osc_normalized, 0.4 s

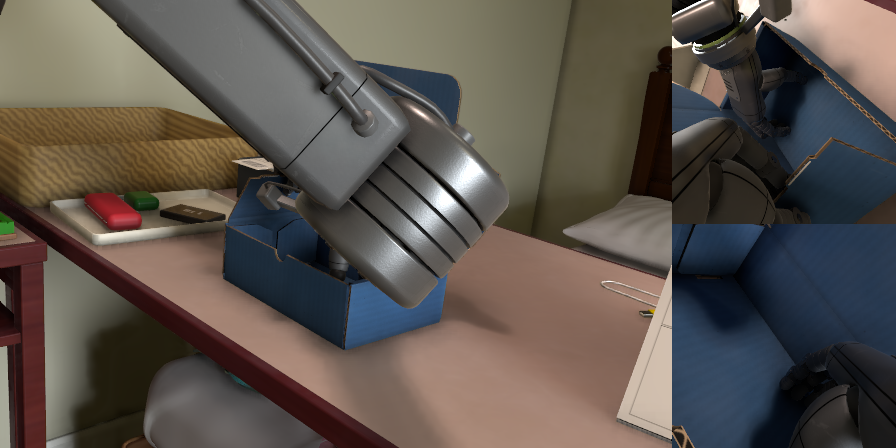R 514 -29 815, 1 1 -100, 92 39 2, 66, tips 14 0 104, 18 78 105, 3 79 105, -11 79 102, -23 80 90. L 503 95 921, 31 37 -87, -18 93 33, 1, tips 12 -24 105, 17 -36 103, 4 -40 103, -11 -41 103, -22 -44 93. Base. Camera -1 -614 1124, 61 74 -27, 79 -61 10

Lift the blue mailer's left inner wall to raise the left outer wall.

[0.000, 0.000, 0.000, 0.000, 0.000, 0.000, -0.74, -0.007, -0.001, 0.000, 0.000, 0.000, 0.000, -0.006, -0.003, -0.005, 0.000, 0.000, 0.000, 0.000, 0.000, 0.000, 0.004, 0.004, -0.002, 0.000, 0.000, 0.000, 0.79, 0.001, 0.025, -0.003, 0.005, -0.030, -0.001, 0.000, -0.028, 0.001, 0.001, -0.027, 0.000, 0.004, -0.029, 0.003, 0.000, 0.000, 0.000]
